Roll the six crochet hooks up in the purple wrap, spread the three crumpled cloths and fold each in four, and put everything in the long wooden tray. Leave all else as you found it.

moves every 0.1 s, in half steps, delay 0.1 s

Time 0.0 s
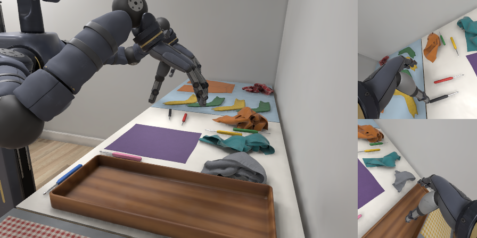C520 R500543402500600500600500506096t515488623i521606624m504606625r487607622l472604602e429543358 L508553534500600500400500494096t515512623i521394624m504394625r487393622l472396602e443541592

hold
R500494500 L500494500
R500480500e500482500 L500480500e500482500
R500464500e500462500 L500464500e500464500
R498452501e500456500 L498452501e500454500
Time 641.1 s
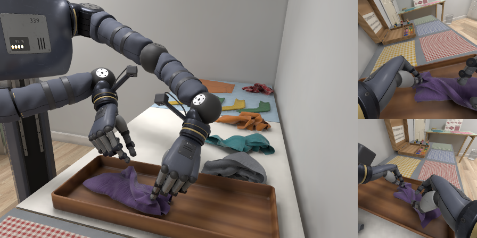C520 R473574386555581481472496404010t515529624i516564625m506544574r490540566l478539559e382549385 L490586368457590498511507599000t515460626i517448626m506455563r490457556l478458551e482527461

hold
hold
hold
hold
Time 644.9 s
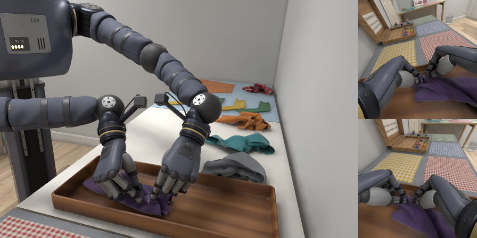C520 R480589367556581482465504406000t515538625i519550625m506544571r490540564l479539557e383549386 L490586368457590498511507599000t515460626i516447626m506455563r490457556l478458551e482527461

Rt503521492m500500497r500500497l501500498 Lt501505499i499494500m500501507r501503507l501502507
Rm500500497r500500497l500500498 Lm500500506r500501508l501502507
Rm500500497r500500497l500500498 Lm500499505
Rm500500497l500500498 Lm500500502r500500502
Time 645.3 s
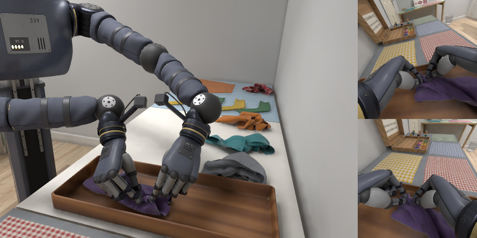C520 R480589367556581482465504406000t512539625i517550625m506544568r490540561l479539555e383549386 L490586368457590498511507599000t515462624i516445625m506457571r490460564l479461558e482527461

Rm500500497r500501497l500501498 Li500499500m500500502r500500501l500500501
Rm500500497l500501498 Lt500503500i500497500
Rm500501498
Rr499501499l500501499 Lm500500501
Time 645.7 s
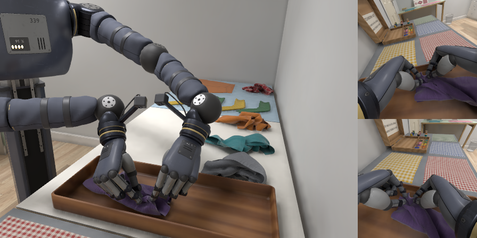C520 R480589367556581482465504406000t512539625i517550625m506544564r490541558l479540552e383549386 L490586368457590498511507599000t515464624i516442625m506456574r490460566l478461559e482527461

Rm500501499
Rr500501499l500501499 L502496499t500501500i499499500
Rr500501499 L506484499499496498500e513484510
L510470498500494496500t500501500i499498500e520476520
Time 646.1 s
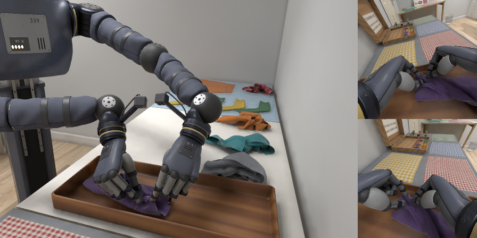C520 R481589367556581482465504406000t512539625i517550625m506545563r490542556l478542551e383549386 L491584368458591498509507599003t515466624i516441625m506456574r490460566l478461560e483525462

Rr500502499 L515466500500494496500
L520468500500492496500t500501500i500498500
L526470500500484491500
L531470502501478487500t500501500
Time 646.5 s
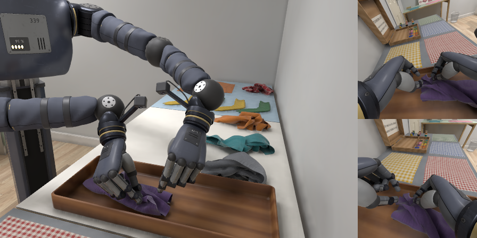C520 R481589367556581482465504406000t512539625i517550625m506545563r490543556l478542551e383549386 L495578368463593495502506600005t515467624i516439625m506456575r490460566l478461560e487521466

L540472506501476487500
L547470508499476487500t500501500
L554472509501476487500
L552478510501480487500
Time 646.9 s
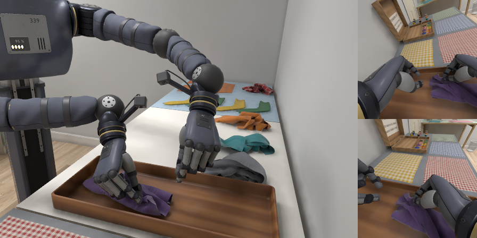C520 R481589367556581482465504406000t512539625i517550625m506545563r490543556l478542551e383549386 L506572369474596490485506599006t515468624i516439625m506456575r490460566l478461560e492514472

L530488504e506478504
L509496500499496498500i500499500e503488501
Re502494495
hold
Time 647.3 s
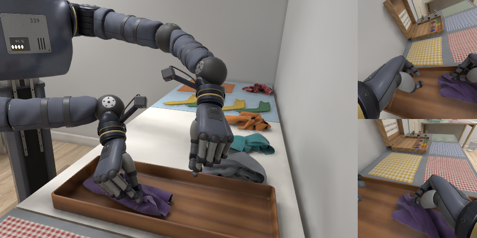C520 R480589367556581482465504406000t512539625i517550625m506545563r490543556l478542551e383548386 L510571370478597488480507598006t515468624i516438625m506456575r490460566l478461560e493512473

hold
hold
R504488505
R510476507
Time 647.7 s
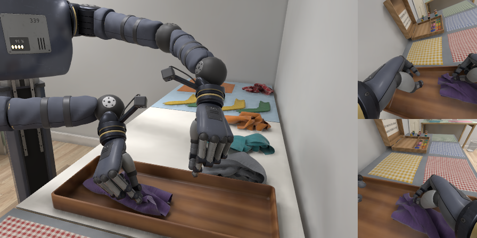C520 R481587368556581482465504406000t512539625i517550625m506545563r490543556l478542551e384548386 L510571370478597488480507598006t515468624i516438625m506456575r490460566l478461560e493512473

R513474510
R511482510e515482500
R514488511499496503500e515478495
R516494511498492505500e516478497
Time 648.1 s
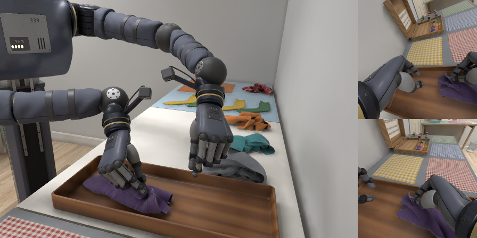C520 R484584370555581483467502406000t512539625i517550625m506545563r490543556l478542551e387544386 L510571370478597488480507598006t515468624i516438625m506456575r490460566l478461560e493512473

R516496512498490505500e517480499
R517496514500490504500e515480500
R517498514500492504500e517482504
R517498514498492505500e518482505
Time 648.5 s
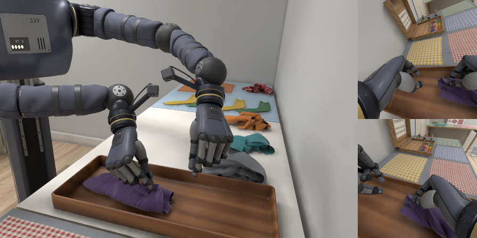C520 R487583373554583485473501404000t512539625i517550625m506545563r490543556l478542551e390540386 L510571370478597488480507598006t515468624i516438625m506456575r490460566l478461560e493512473

R517498514500492504500e516484506
R515502513502492505500e513484505
R513504514502494505500e514486507
R513506514500494504500e515488509
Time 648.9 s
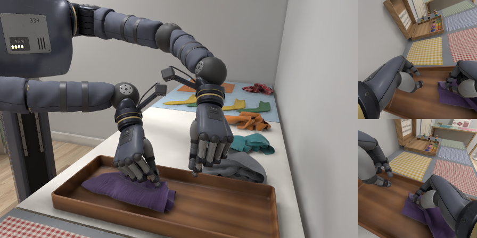C520 R491584376551585489478500402000t512539625i517550625m506545563r490543556l478542551e394536387 L510571370478597488480507598006t515468624i516438625m506456575r490460566l478461560e493512473

R513510514500494504500e511492510
R512508512502494504500
R506504508
hold
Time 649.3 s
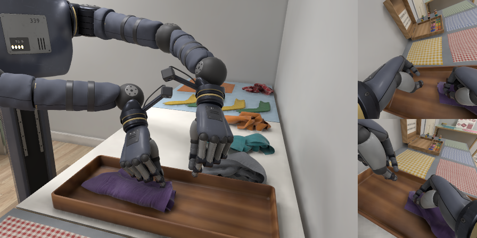C520 R493585378549587491482500402000t512539625i517550625m506545563r490543556l478542551e396535389 L510571370478597488480507598006t515468624i516438625m506456575r490460566l478461560e493512473

hold
R500500500
hold
R501500502
R501502508
